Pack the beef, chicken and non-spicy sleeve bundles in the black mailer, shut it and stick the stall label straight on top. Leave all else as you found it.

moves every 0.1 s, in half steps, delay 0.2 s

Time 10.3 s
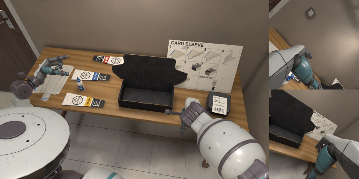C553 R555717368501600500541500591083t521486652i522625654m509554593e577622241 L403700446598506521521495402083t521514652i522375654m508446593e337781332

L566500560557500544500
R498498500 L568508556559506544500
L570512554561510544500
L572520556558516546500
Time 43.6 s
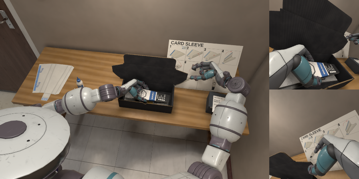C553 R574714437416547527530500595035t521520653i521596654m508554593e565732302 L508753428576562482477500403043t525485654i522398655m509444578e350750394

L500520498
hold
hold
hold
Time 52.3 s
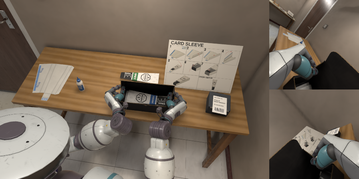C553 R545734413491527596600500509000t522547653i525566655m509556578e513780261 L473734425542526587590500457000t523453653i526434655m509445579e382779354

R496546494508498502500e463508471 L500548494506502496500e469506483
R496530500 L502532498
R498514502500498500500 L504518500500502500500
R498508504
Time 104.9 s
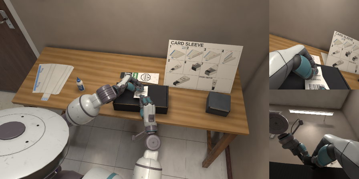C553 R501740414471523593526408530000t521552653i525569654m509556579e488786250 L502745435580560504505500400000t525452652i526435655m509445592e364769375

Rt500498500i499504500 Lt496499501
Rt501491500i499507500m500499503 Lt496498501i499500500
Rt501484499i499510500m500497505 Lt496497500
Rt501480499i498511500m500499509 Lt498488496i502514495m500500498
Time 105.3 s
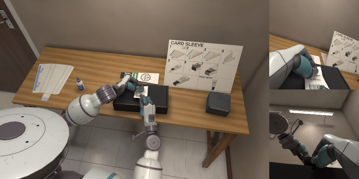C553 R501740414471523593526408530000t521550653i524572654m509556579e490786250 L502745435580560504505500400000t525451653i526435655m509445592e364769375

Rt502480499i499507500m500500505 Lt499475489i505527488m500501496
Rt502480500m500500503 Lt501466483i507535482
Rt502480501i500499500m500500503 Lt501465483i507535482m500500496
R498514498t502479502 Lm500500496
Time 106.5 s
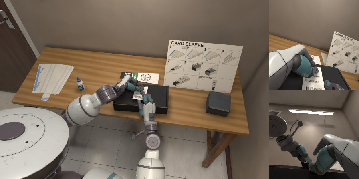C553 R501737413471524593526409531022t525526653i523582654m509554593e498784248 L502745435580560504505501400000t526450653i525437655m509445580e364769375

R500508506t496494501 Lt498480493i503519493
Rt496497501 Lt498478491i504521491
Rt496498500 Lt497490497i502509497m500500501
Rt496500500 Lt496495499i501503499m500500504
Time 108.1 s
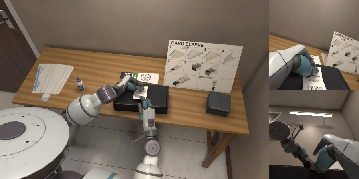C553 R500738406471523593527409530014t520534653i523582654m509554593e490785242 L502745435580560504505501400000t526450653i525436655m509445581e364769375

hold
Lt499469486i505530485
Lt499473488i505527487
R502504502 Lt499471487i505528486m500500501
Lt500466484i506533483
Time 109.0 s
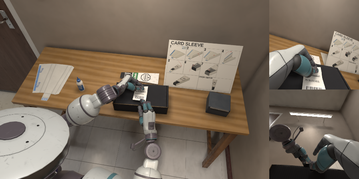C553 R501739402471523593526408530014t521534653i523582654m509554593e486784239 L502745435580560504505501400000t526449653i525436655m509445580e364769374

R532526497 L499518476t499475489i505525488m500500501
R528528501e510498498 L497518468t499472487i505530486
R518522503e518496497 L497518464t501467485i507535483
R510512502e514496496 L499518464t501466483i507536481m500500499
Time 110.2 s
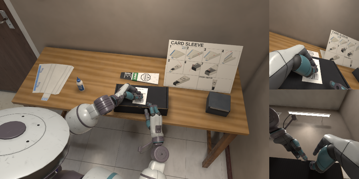C553 R509745400471523593526408530015t521534653i523582654m509554593e487784238 L500745419579560505505501400000t525447653i525434656m509444581e362774367

L502516494t501467484i507537481m500500499
hold
Lt501470486i507535483
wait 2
R502502502 Lt501472487i506533484
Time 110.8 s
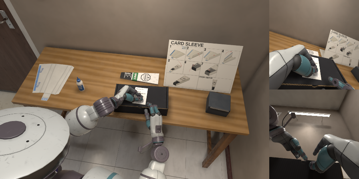C553 R509745400471523593527408530015t522533653i523582654m509554593e487784238 L500745416579561505505501400000t525447653i525433656m509444579e362774365

Li506533485
Rt499500499 Li506533484
hold
Rt499500500 Lt500476489i505529487m500500501
L502516496t500472487i505533484
R502502502 L500516490t501471486i506534483
L499516484
L499516482
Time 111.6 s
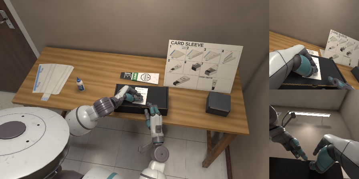C553 R509745400471523593527408530015t522533653i523582654m509554593e487784238 L500745416579561505505501400000t525447653i526434656m509444580e362774365

L499516484t500469485i506536482m500500499
Lt501469485
Rt499501500 L500516490i507538481
Rt498501500 Lt500473487i505535483
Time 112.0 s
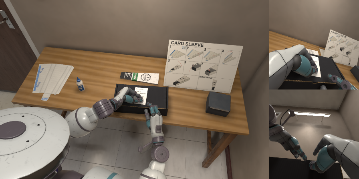C553 R510745400471523593527409530015t522533653i523582654m509554593e487784238 L499745414579560505505501400000t525446652i526432656m509444580e362775364

R500502504 Lt500474488i505535484
R502500502t498498500i500503500 L500512494t500475488i505534484
R514492496t498493500i499506500 L500494494t498488494i502520492m500501503
R530480491t498488499i499509500 L500472494t497514501i499496498m500500507e515492521
R545468486i499509500 L494444498t497527501i496477500m500501513e519484533
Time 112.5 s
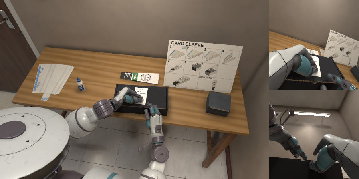C553 R510745400471523593527409531015t522534653i523583654m509554593e487784238 L499745413579561505505501400000t525445652i526432656m509444579e362775363

R553462484t501494500 L482430503t498528501m500501510e517480537
R562454490t501499500 L458430511i497479500e495478534
R570450496 L435440516e469478531
R574444499t501501500 L423442519500498500500e453476528
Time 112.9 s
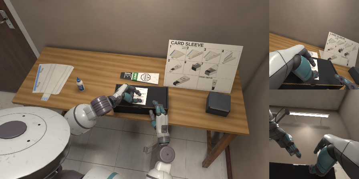C553 R518739398471523593527409531031t520522653i522593654m509555593e496782236 L497736413579561504505500400017t522468653i523416656m509446591e365773368

R574446499 L421446517e449476526
R572448498 L425450515e451476524
R564454498 L431456514t500501500e453478522
R548464500 L448464512e465480517
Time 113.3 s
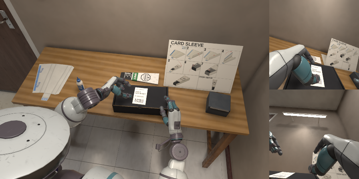C553 R533728397471523593526409531031t521523653i522594654m509555593e514776236 L483723416579561505506500400030t522477653i522407655m509446592e356768374

R534476499 L464476511e476484511
R518488499 L482488505
hold
L500500500
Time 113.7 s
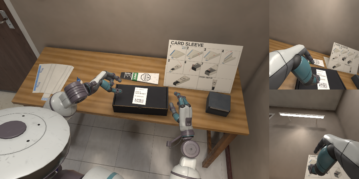C553 R544721397471523593526409531031t521523653i522594654m509555593e525771237 L471716419579561505506500400030t522477653i522407655m509446592e349764378

hold
hold
hold
hold
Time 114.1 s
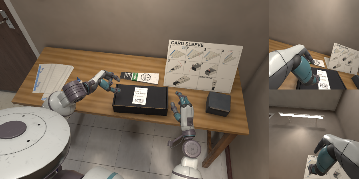C553 R544720397471523593527409531031t521523653i522594654m509555593e525771237 L470715419579562505506500400030t522477653i522407655m509446592e348764378

hold
hold
hold
hold
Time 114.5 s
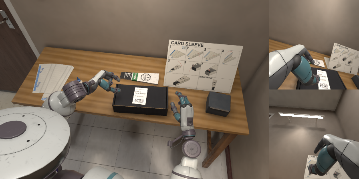C553 R544720397471523593527409531031t521523653i522594654m509555593e525771237 L471715419579562505506500400030t522477653i522407655m509446592e348764378

done
